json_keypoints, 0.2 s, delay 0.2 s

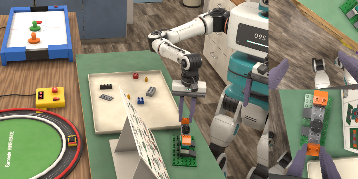R 473 -131 119, 0 0 -100, 53 -85 0, 30. L 414 151 253, 0 0 -100, 0 -100 0, 128. Base. Camera 1664 483 1042, -69 -51 -51, -60 80 2
{"right": {"points": [472.6, -131.5, 239.5, 459.7, -109.9, 119.5, 486.5, -152.5, 119.5]}, "left": {"points": [413.5, 151.3, 373.0, 413.7, 77.3, 253.0, 413.5, 225.3, 253.0]}, "base": [0.0, 0.0, 0.000]}

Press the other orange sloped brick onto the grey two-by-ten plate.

{"right": {"points": [472.7, -131.3, 227.4, 467.7, -122.5, 107.4, 478.4, -139.5, 107.4]}, "left": {"points": [413.8, 151.3, 372.8, 413.9, 77.3, 252.8, 413.7, 225.3, 252.8]}}
